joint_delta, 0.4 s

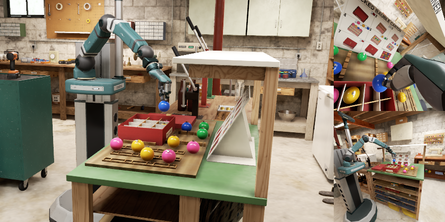R joints -54 43 77 21 0, 465 578 1046, 2 3 -100, 59 80 3, 1, tips 15 35 125, 16 58 126, 6 44 67. Torso joints 689. Base. Camera 1992 893 1308, -96 -19 -20, -20 98 3

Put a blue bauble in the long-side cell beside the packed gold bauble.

R516574511417499499t501506498i501494498m500500500
